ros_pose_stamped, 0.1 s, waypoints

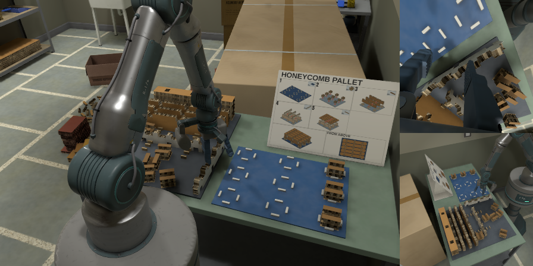R 211 -396 101, -1 0 -100, 27 96 -1, 67. Base. Camera -543 114 872, 69 -43 -58, -56 -83 -5
pose: {position: {x: 0.2111, y: -0.3957, z: 0.1007}, orientation: {x: -0.135, y: -0.991, z: 0.003, w: 0.006}}
gripper: {position: 0.0667}
base: {forward: 0.0000, left: 0.0000, turn_left: 0.000}

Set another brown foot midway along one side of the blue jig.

pose: {position: {x: 0.3034, y: -0.3596, z: 0.0961}, orientation: {x: -0.233, y: -0.972, z: 0.003, w: 0.002}}
base: {forward: 0.0001, left: -0.0003, turn_left: 0.001}
